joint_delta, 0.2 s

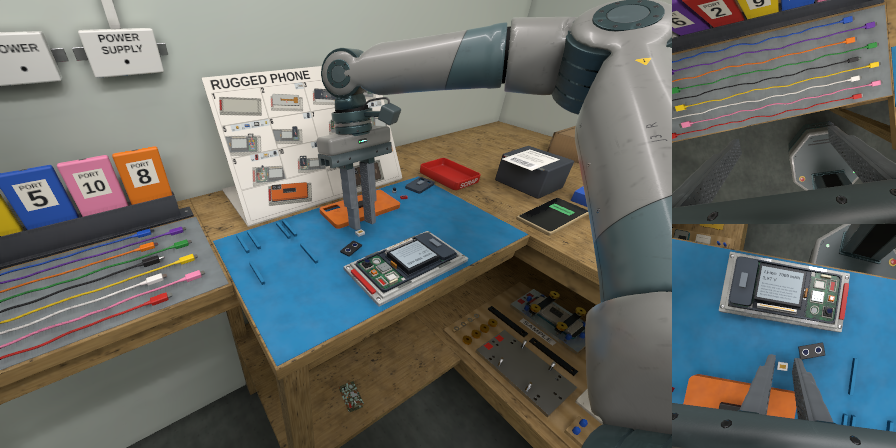R joints 126 44 -125 92 122 -92 33, 573 -333 38, -23 -2 -97, -9 100 0, 26. L joints 145 35 -123 92 132 -94 45, 554 249 227, 0 0 -100, 0 -100 0, 128. Torso joints 463. Base. Head -28 34. Camera 133 -42 385, 73 -39 -56, -47 -88 0

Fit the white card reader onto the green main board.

R489503498507491513503500 L500500500500500500500500
